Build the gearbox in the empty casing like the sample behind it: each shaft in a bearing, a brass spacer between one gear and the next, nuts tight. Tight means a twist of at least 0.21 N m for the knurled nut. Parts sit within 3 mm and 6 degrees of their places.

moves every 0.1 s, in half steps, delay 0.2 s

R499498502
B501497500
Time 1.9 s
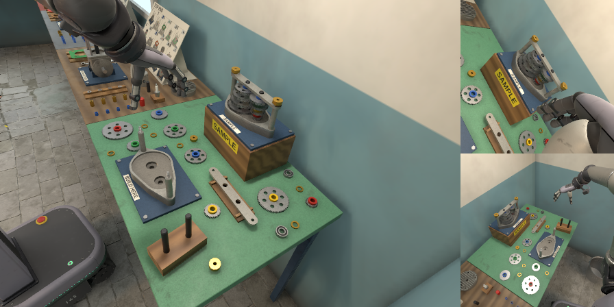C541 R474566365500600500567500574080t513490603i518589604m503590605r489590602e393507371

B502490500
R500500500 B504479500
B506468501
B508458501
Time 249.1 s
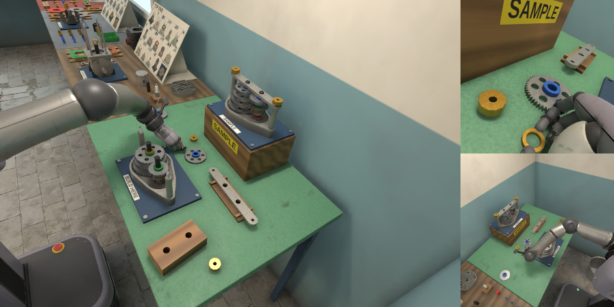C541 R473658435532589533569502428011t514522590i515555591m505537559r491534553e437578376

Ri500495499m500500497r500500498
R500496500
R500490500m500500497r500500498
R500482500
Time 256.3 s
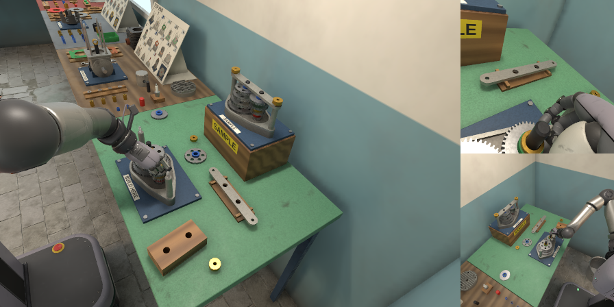C541 R466634384516590541585509448024t513514591i514564592m505537562r491534555e443554315

R499448502
R499412502500498500500
R497390509499494498500
R491388534499488498500
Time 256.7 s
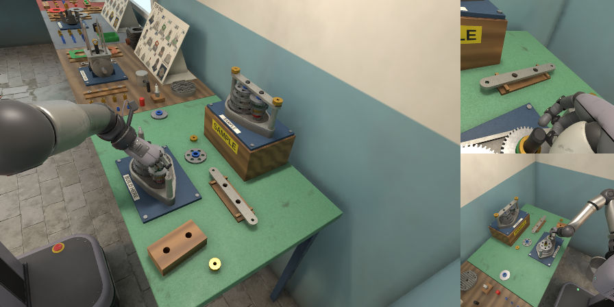C541 R466625384515590541586509449024t513514591i514564592m505537562r491534555e441553312

R484406565499482498500
R477450599499478498500
R473494619501476498500
R471528628501472498500
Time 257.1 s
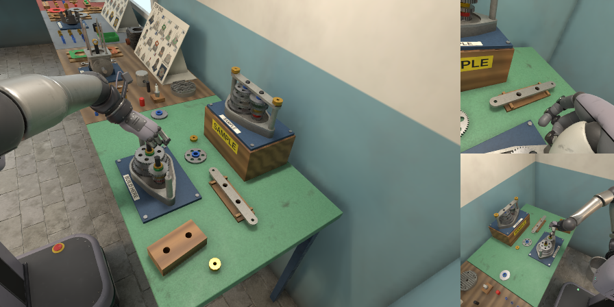C541 R464611393513590542590508456024t513514591i514564592m505537562r491534555e437546314

R472542630501470498500
R472546630501468498500
R470548630501468498500
R470548628503468497500e511536607
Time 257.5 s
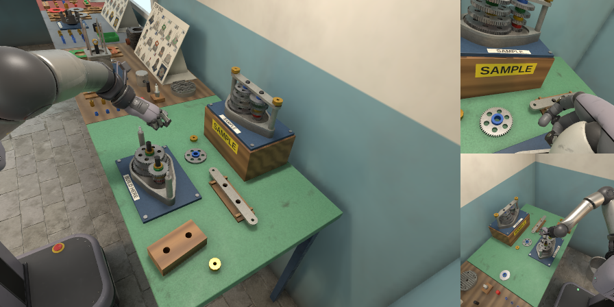C541 R459618417506590544596506474024t513514591i514564592m505537562r491534555e439545333

R470548628503466495500
R471548628503466495500
R471548628503466497500
R472548630503468497500
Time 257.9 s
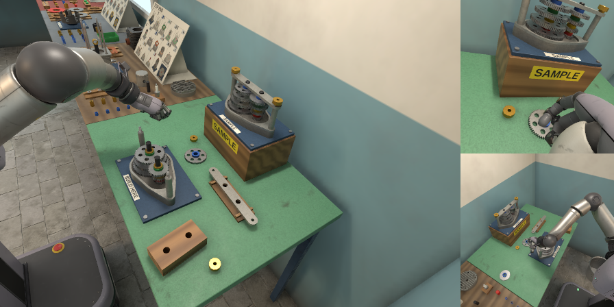C541 R455625436500589545599505490024t513514591i514564592m505537562r491534555e440551352

R472548630503470497500
R471548628501472496500
R471550626501472498500
R474558616501474498500
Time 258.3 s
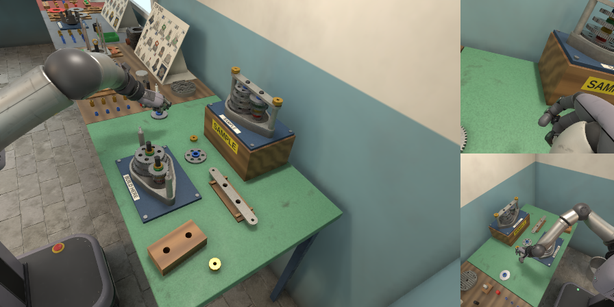C541 R450633458493589545600503508024t513514591i514564592m505537562r491534555e436561368

R478564601503478497500
R484564572503484497500
R490556543503490497500
R497536518501494498500
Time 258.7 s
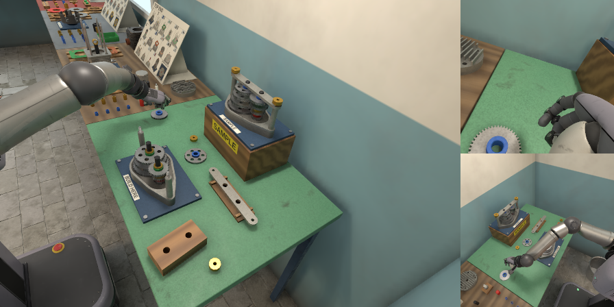C541 R445643475488589544598502521024t513514591i514564592m505537562r491534555e431574381

R499518504
hold
hold
hold
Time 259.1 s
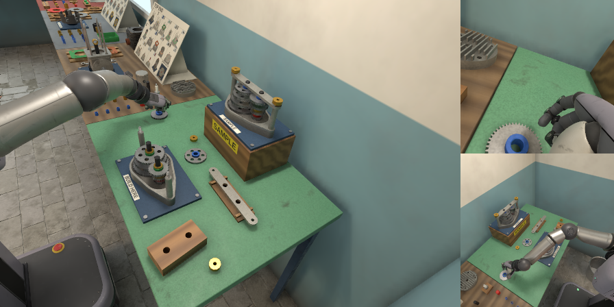C541 R445648478488589544597501524024t513514591i514564592m505537562r491534555e429578383

hold
hold
hold
R499498498
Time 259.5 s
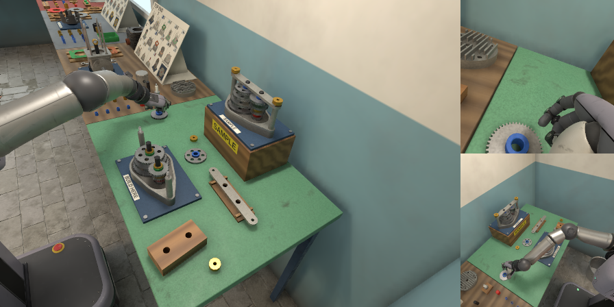C541 R445648478488589544597501524024t513514591i514564592m505537562r491534555e429578383

hold
hold
hold
R497512509
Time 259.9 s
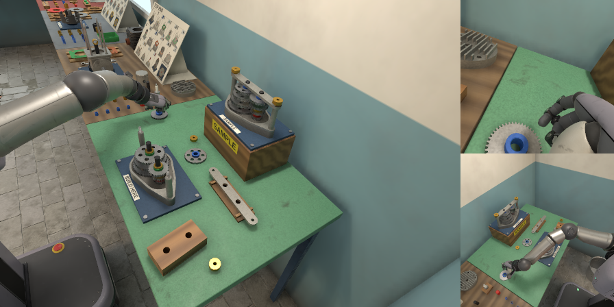C541 R445648477488589544597501524024t513514591i514564592m505537562r491534555e429578383

R497526518
R494538521
R496540516
R497534509
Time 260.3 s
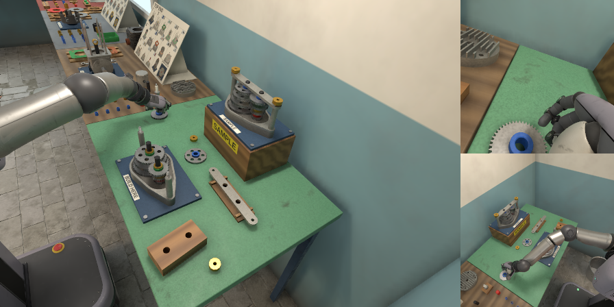C541 R445651480488589544597502524024t513514591i514564592m505537562r491534555e428582385

R499528502
R498516501
hold
hold
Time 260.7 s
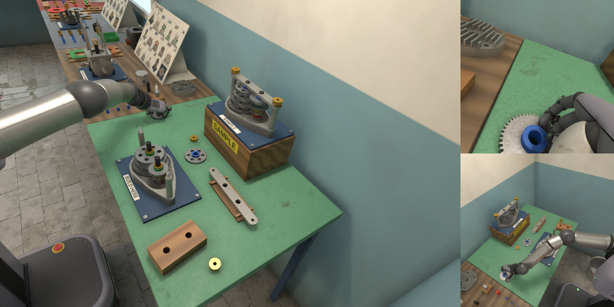C541 R445656481488589544597501524023t513514590i514564591m505537562r491534555e426586387

Rt501504500i500496501
hold
Ri500495500
Rt500503500i500495500
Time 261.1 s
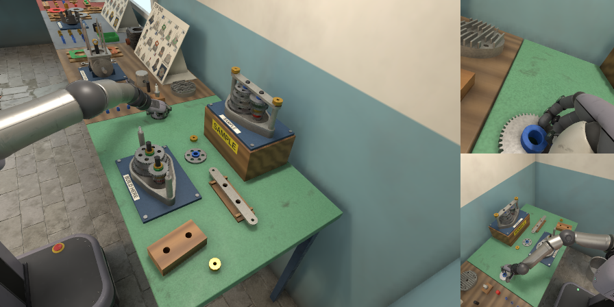C541 R445656481488589544597501524020t514516590i514562591m505537562r491534555e426586387

hold
Rt499503500i500496501
Ri500501501
Rt500503500
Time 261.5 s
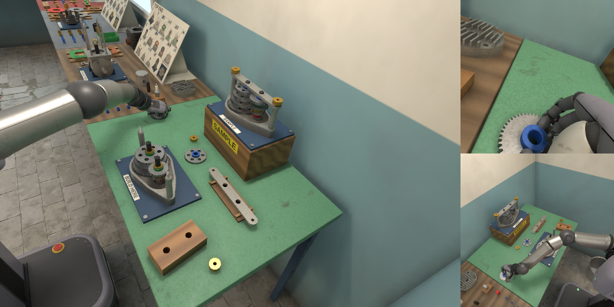C541 R445656481488589544597501524016t515519590i514558591m505537562r491534555e426586387

Rt499501500i500498500
Rt500506498i501492497m500500498r500500499
Rt500511496i502486495m500500497r500500497
Rt501513495i503485494
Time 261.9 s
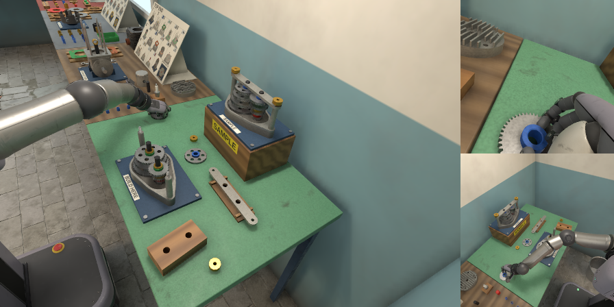C541 R445656481488589544597501524014t514521590i514558591m505537562r491534555e426586387

Rt501514495i503485494m500500497
R496498501m500500497r500500498
R496490501i502485493r500500498
R496480501m500500497r500500498
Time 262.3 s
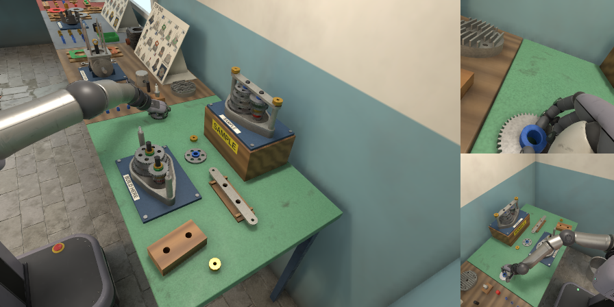C541 R445656481488589544597501524013t515521590i516557591m505537558r491534552e426586387

R498466501t501512495i501486493r500500498
R501444496t502514494m500500498r500501498
R502428491i503485493m500500498r500501498
R505418475t502515494r500501498
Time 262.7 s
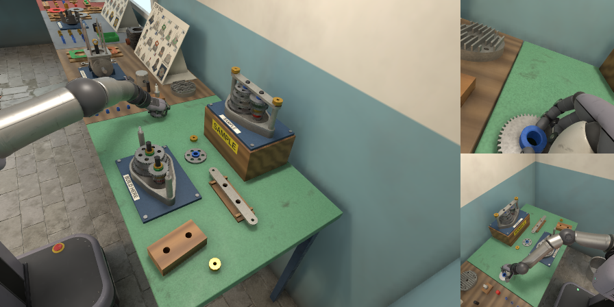C541 R444652481488589544597501524013t514521591i514557591m505537555r491534549e427583386

R507420460t502516493i503485493m500501498
R509436453
R506454457
R502474472r500501499
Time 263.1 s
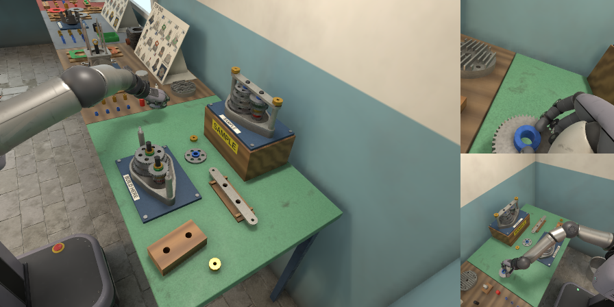C541 R446640476488589544597501524012t514522591i515555592m505538553r491535548e431572381

hold
hold
hold
R499474496500504500500
